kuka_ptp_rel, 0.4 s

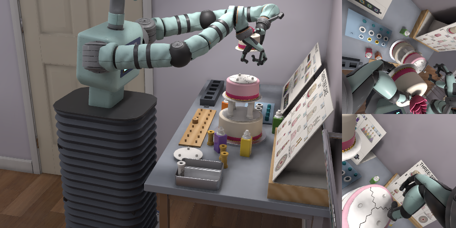R joints 100 16 -48 59 93 -117 90, 598 54 313, -13 -2 -99, 99 7 -13, 21, tips 14 16 91, 14 62 92, 5 37 62. L joints 90 60 -65 42 -86 137 -142, 567 255 366, -27 -96 5, 1 5 100, 54, tips 12 -8 104, 18 -75 106, 3 -75 105. Torso joints 243. Base. Camera 839 -1638 813, -30 87 -39, 95 32 0

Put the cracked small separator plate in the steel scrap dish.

R: PTP_REL {A1 -1.71, A2 -3.41, A3 -1.18, A4 -5.00, A5 -4.83, A6 5.30, A7 -3.10}
R: GRIP(21.2)
L: PTP_REL {A1 -0.01, A2 0.03, A3 -0.01, A4 -0.01, A5 -0.01, A6 0.04, A7 -0.06}
L: GRIP(39.8)
